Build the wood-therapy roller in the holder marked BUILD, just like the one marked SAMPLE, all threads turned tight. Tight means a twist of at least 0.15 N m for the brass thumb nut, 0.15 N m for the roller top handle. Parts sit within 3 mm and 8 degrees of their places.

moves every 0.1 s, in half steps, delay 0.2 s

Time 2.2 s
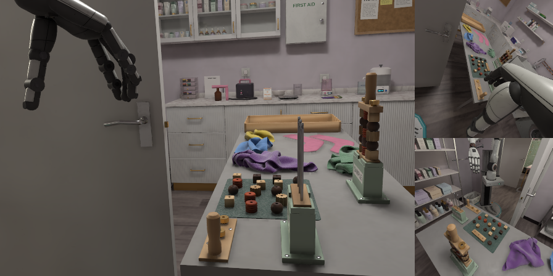C512 R443511408500600500575499566136t521485675i530648677m506649678r482650673l460647646e325433414

hold
Ri499500500m500498500
Ri497500500m500473498r500485502l500497502
Ri494500500m501437479r501441491l502469509
Ri493500499m502423446r502416458l509424494
Rm503444439r503429424l511414454
Rm502477456r501468434l507445436
Rm501495483r501494465l501486451
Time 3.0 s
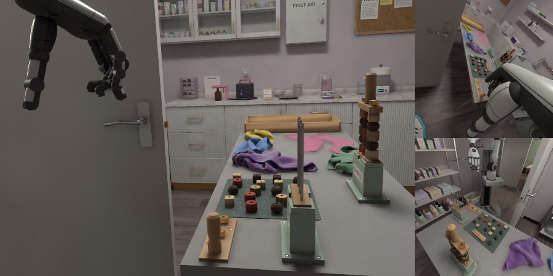C512 R443511407500600500575500566100t521484675i523644678m508567628r484562630l468570638e325433414

Rm500499491l500502478
Rm500500494r501500497l501501492
B504500500
Rl501500498 B515500500
B530501500
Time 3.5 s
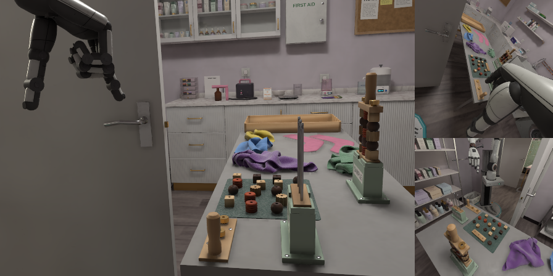C512 R444511408501600500575499566097t521484675i522643678m509562606r486557594l470555586e326433414

Rl500500499 B544501500
B553501500
B557501500
B556501500
B552501501
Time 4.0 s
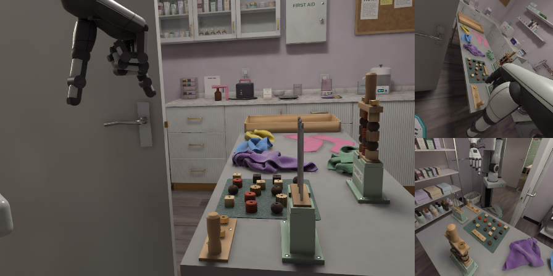C512 R461511424500600501575499566097t521484675i522643678m509562606r486557594l470555585e343433431

B544501501
B533501500
B519500500
hold
hold
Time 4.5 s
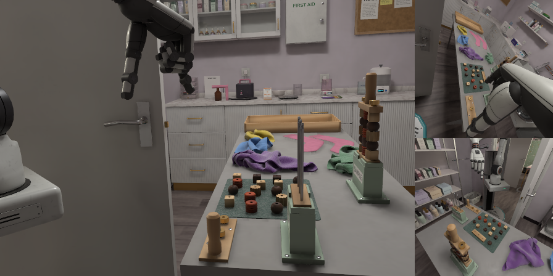C512 R477512440500600500575500566097t521484675i522643678m509562606r486557594l470555585e359433445

hold
hold
hold
hold
hold
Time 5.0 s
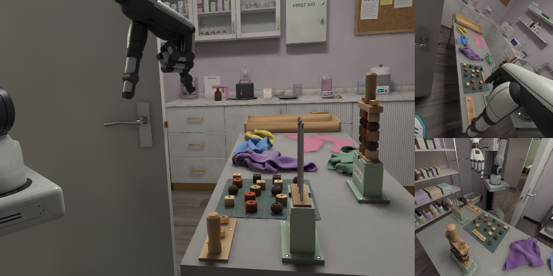C512 R477511439500600500575499566097t521484675i522643678m509562606r486557594l470555585e359433445

R513516525t500505501i499497500
R529534550502502502500t500510501i499491500
R538550570t500514501i500492500
R542554578504502502500t500513500i500494498
R545556582504502502500t500512500i500493499
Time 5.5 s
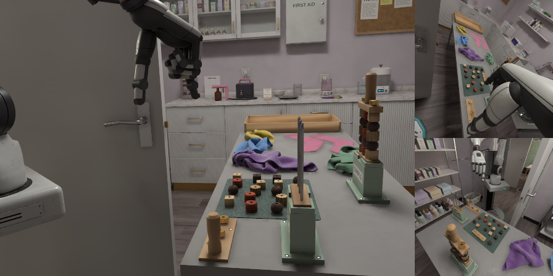C512 R482518448499600501575500566082t522494677i521634679m509562606r486557594l470555585e363433442

R547556582504502500500t500513500i500489500
R545556584504502500500t500513500i500487500
R545554584506502500500t500512500i500488500
R545556584506502500500t500511500i500489500
R544556580t500510500i500488500
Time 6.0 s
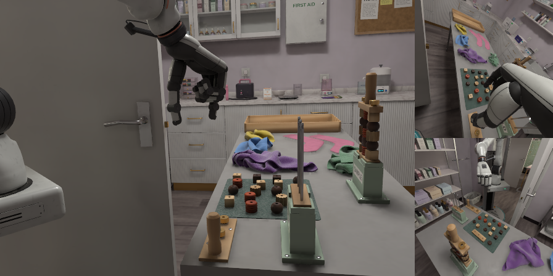C512 R495533470495600504576501565054t522514677i521618678m509562606r486557594l470555585e380432440

R545554582504502498500t500510500i500488500
R545554582506504500500t500509500i500488500
R545554582506504500500t500509500i500495500
R545554582506502500500t500508500i500495500
R542552580506502498500t500507499i501490498m500500498r500501499l501500498
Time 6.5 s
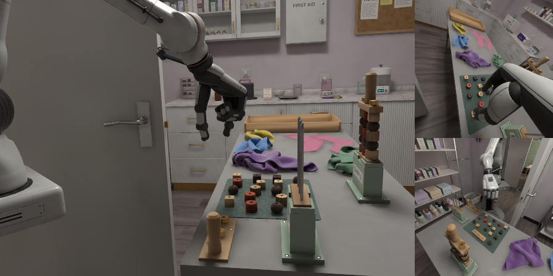C512 R508549492492599507578502563031t522529677i522602678m509562606r486557594l470555585e401436445

R540550574506502498500t499500500i500497500m501500500r500501500l501500500
R533542562504502498500t500503499i500496499m501500500
R527532551504502500500t501513498i501489498m500500497r500500497l500501498
R518520535t501501500i500499500m499500500r500499500l500500499
R511510521t500496501i499505501m499500501l500500501
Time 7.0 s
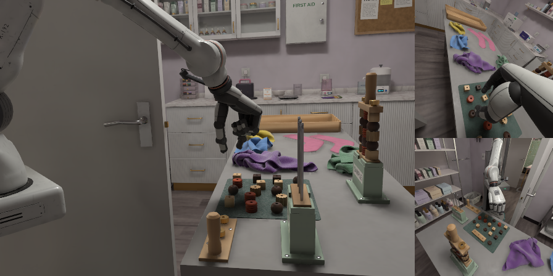C512 R518562510490599510578502562019t522538676i522593677m510562604r486558593l470556584e418444453

R505502510r500500502
R500500504502502498500l500500501
Rt500499500
hold
hold
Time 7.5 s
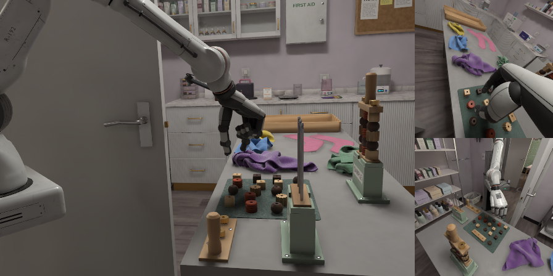C512 R520564513491599511579500561025t521534676i522598678m509562605r486557594l469555585e420446455

hold
hold
hold
R498496498
R496496498
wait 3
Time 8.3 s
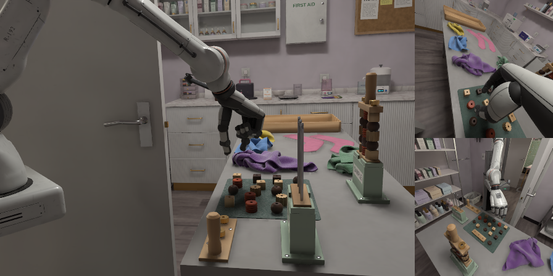C512 R520563513491599511579500561024t522534676i522598678m509562605r486557594l469555585e419446455

R500524502
R500548504
R498564506
R498562506
R498554504
R498542500
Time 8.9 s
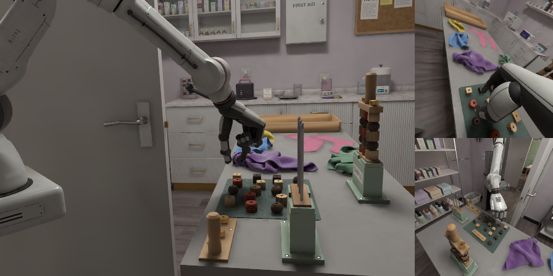C512 R520574515491599511579501561024t522534676i522598678m509562605r486557594l469555585e425450457

R498528500
R498516500
R498506500
hold
hold
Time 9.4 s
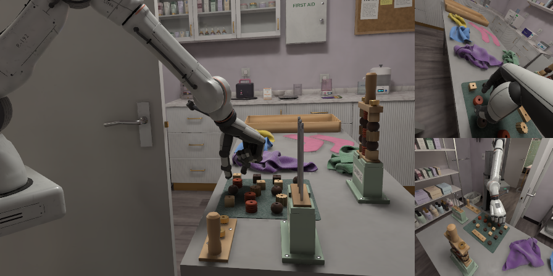C512 R520583515491599511579500561024t522534676i522598678m509562605r486557594l469555585e429453459

hold
R502514500
R504530500
R502536500
R500528500
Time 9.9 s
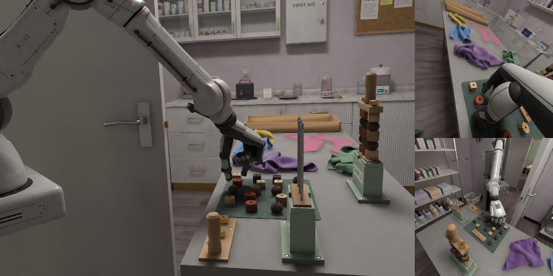C512 R521587515491599511579500561024t522534676i522598678m509562605r486557594l469555585e431455459

R498516498
hold
hold
hold
Rt500505500i500495500
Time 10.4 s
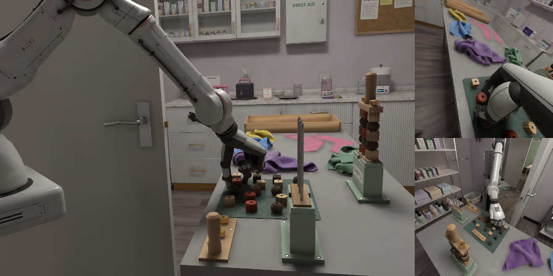C512 R521591515491599511579500561024t522534676i522598678m509562605r486557594l469555585e433457460

Rt500511500i500490500
Rt500502500i500498500
Rt500506499i500494499m500500498r500500498l501500498
Rt500501499i500496499m500501500r500500499l501500499
Rt501508498i501491498m500500497r500500497l501500497
Rt501513497i502487496m500500495r500500496l501500496
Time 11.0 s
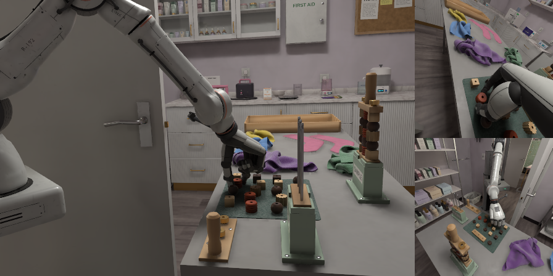C512 R521591515491599511579500561014t521541676i522591678m509562604r486557592l470555584e433457460

Rt501514497i502486496r500500496
R498480498m500500495r500500496l501501496
R500448498m500500496r500501496l501501496
R505424482500502500500m500500496r500501496
R511418453500504500500m500500496r500501496l500501497
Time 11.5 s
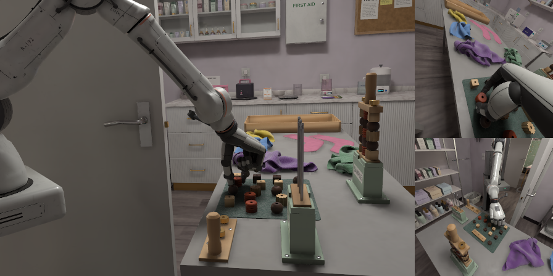C512 R521586515492599511579500561013t521542676i522589677m509562597r486557587l470556578e431455459

R518418435500506500500m500500496r499501496l500501497
R522420427500506502500m500500496l500501497
R520424427500504502500m500501496r499501497l500501498
R520422425498504502500
R520420427498506502500m500501498r500502499l500501499
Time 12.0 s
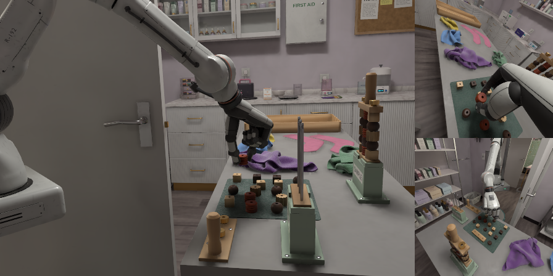C512 R526565499493599512582499557013t521542676i522589677m509563591r486558581l470558574e422446450

R522418427498506500500
R520422427500504500500
R520422427500504502500r499502499
R520422427498506502500
R520420427498506502500
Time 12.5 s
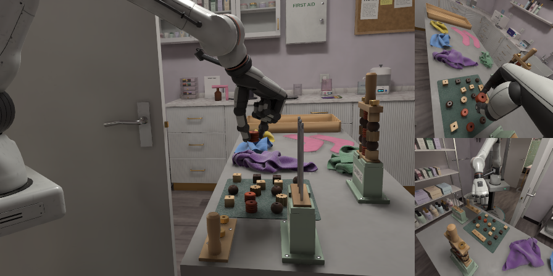C512 R531543479493599512585499553013t521542676i522589677m509564589r486560580l469559573e415442443

R520420425498506500500
R520420427500506500500
R522424425
R524434419500504502500
R527450410498506502500
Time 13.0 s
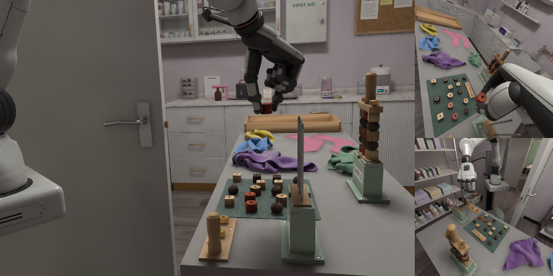C512 R537522459494599513587499549013t521542676i522589677m509564589r485561580l469559573e413441437

R529466402498506500500
R527482402500506500500
R527492402500506500500
R522504419
R515520443500504500500
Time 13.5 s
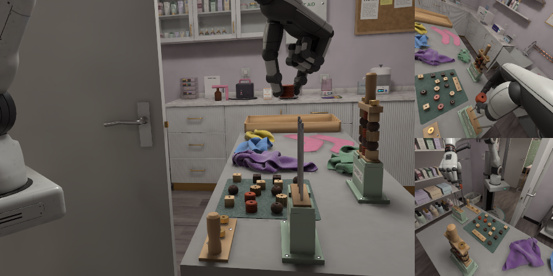C512 R544514433494599513590500544013t521542676i522589677m509564589r485561580l469559573e420446429

R506526472
R499522490
R498512500498500498500
R498506502
R498502502
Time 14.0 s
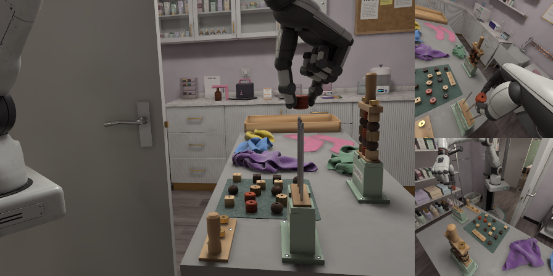C512 R547519424494599513591500542013t521542676i522589677m509564589r485561580l469559573e424448426

hold
R496500500
hold
hold
hold
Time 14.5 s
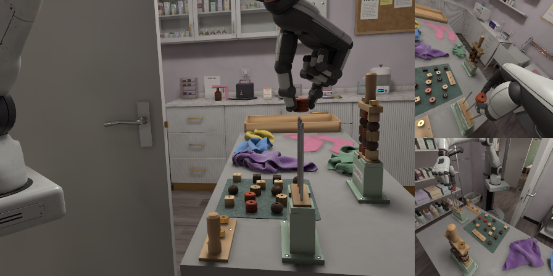C512 R547520424494599513591500542013t521542676i522589677m509564589r485561580l469559573e424448426

hold
Rt502513497i501488497
R496498504
hold
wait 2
R496500500
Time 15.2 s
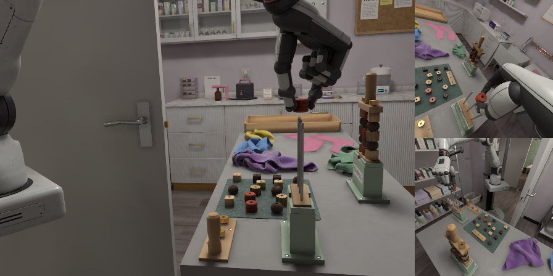C512 R547520425494599513591500542013t522543676i522590678m509564589r485561580l469559573e423448426

R496504500
R498506500
R498508500
R496508500
R496508500
R498508500
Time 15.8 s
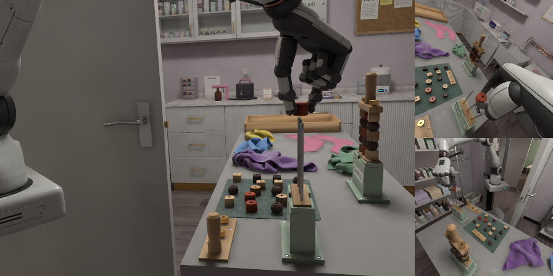C512 R546523424494599513591500542013t522543676i522590678m509564589r485561580l469559573e424448426

R498508500
R498508502
R496508502
R496506502
hold
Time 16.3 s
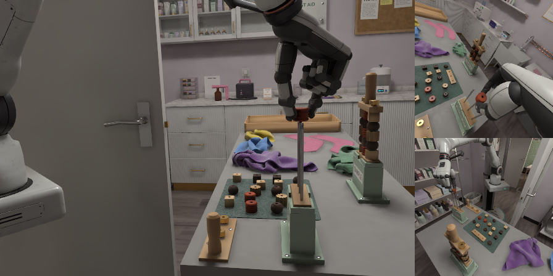C512 R547525424494599513591500542013t522543676i522590678m509564589r485561580l469559573e424449426

hold
R496524500
R496552500
R498572500
R498578500
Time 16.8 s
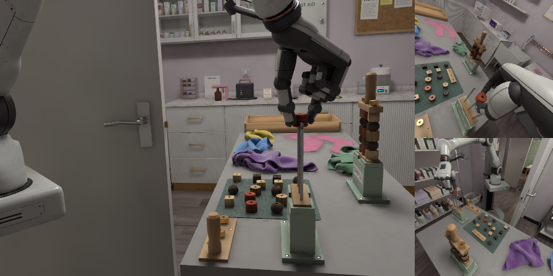C512 R546531424494599513591500542013t522543676i522590678m509564589r485561580l469559573e425449425

R496578502
R496572502
R496558500
R496546500
R496530500
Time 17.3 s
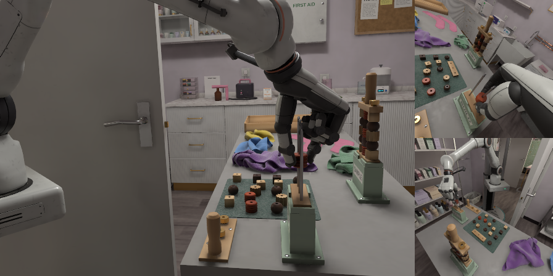C512 R547552424494599513591500542013t522543676i522590678m509564589r485561580l469559573e430453424

R496518502
R498508502
hold
hold
hold
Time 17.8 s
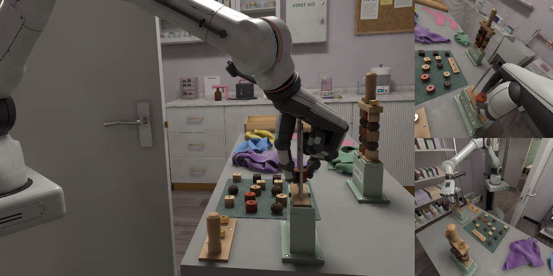C512 R547557424494599513591500542013t521543676i522590678m509564589r485561580l469559573e431454424

R496498500
hold
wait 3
R498500500t501507498i501492498
R498502500t500501500i500499500
R498502500t500499500i500501500
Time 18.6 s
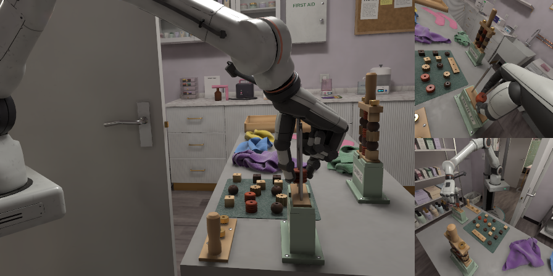C512 R547557424494599513591500542013t521543676i522590678m509564589r485561580l469559573e431454424

R496494502t500499500i500502500
R496464502t500498500i500502500
R498432500t500498500i500502500
R500404498m500500501r500500501l500500501
R498392500t500498500i500501500m500500503r500498506l500500504
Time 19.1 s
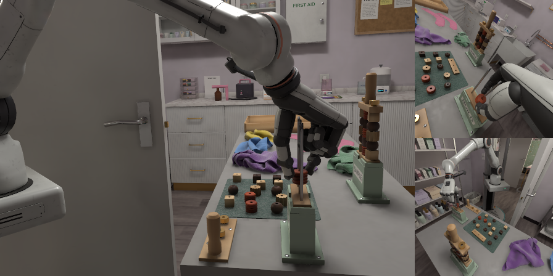C512 R547551425495599513591500542017t521540676i521593678m509564589r485561580l469559573e429452424

R498388500i500501500m500498510r500498505l500499505
R498392504500498502500t500498500i500501500m500499507r500498509l501497507
R487408521500488502500m500497507l501498504
R472432542500476500500m500498505r500499507l501500502
R456468567500470500500m500498505r500499504l501500502
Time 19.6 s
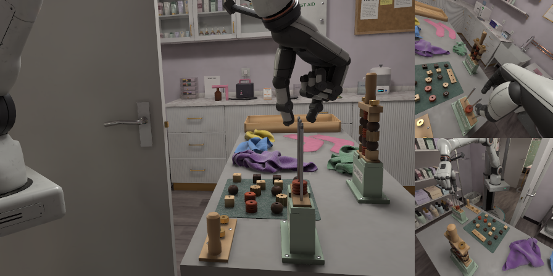C512 R545523426494599512589500545020t521538676i521596678m509561598r486558589l469557580e423448426

R445502583500470502500m500500503
R447540583500470502500m499501502r500500501l500500502
R452564571502470502500m499501502r500500501l500500502
R457582562502468502500m500501502
R461586558502468502500m500501502l501499501
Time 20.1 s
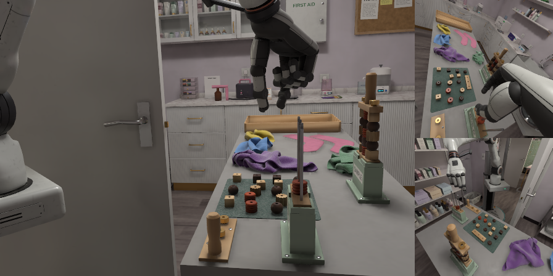C512 R533526446491599509573500568019t521538676i522596678m509560603r486557593l469557583e418444432

R461588556502470502500m500502502l501499501
R461588554502472500500
R461588554502470500500
R461586556500470500500
R463586554500472500500
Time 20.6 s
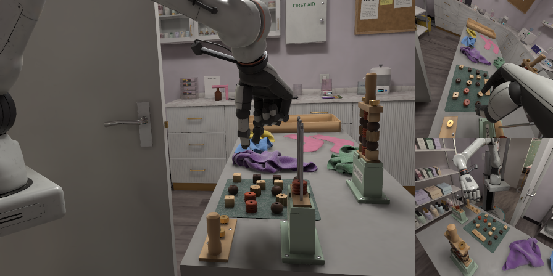C512 R523550461488599507550500586020t521538676i522596678m509562605r486557594l470556584e424447435

R461586554502470500500
R463582552502472500500
R465578550500474500500
R472568538500478500500
R481556523502482500500
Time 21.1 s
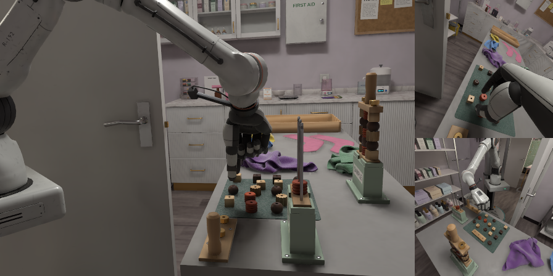C512 R514574476487599503525501597020t521538676i522596678m509562605r486557594l470556584e433454440

R493536510502490500500
R496520502502496500500
R498508498
R498504498
R498502500
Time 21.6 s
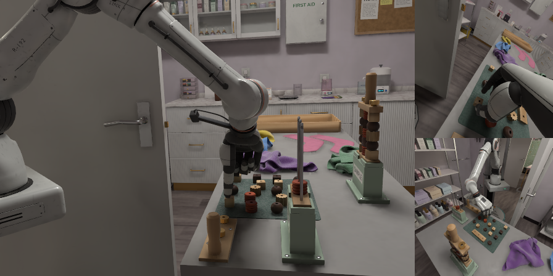C512 R512584479486599502516500599020t521538676i522596678m509562605r486557594l470556584e438459442

hold
hold
R498498498
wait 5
R500498498
hold
hold
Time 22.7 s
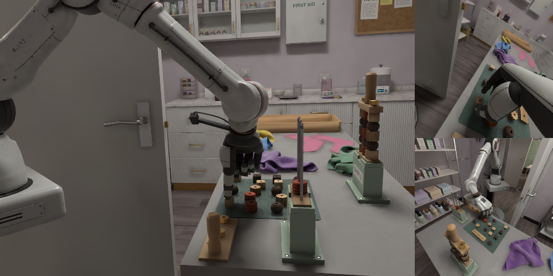C512 R512584479486599503516500599020t521538676i522596678m509562605r486557594l470556584e438459442

hold
R500512500
R502526500
R502532498
R500526498
hold
